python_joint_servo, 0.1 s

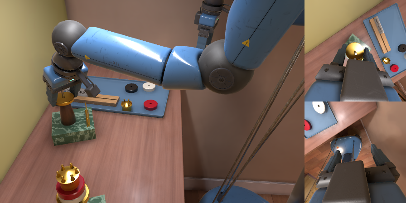R joints 3 -20 127 0 -102 -2, 324 -225 147, 8 0 -100, 0 -100 0, 94. L joints 2 13 85 13 -73 -28, 609 187 127, 42 -20 -88, -42 -91 0, 54. Torso joints 823. Camera 152 677 561, 30 -75 -58, -93 -38 1
right.servo_j([0.045, -0.351, 2.212, 0.007, -1.776, -0.043])
right.gripper.move(0.094)
left.servo_j([0.036, 0.220, 1.478, 0.225, -1.265, -0.494])
left.gripper.move(0.054)
torso.move(0.823)

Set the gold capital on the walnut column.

left.servo_j([0.036, 0.220, 1.477, 0.225, -1.265, -0.494])
left.gripper.move(0.066)
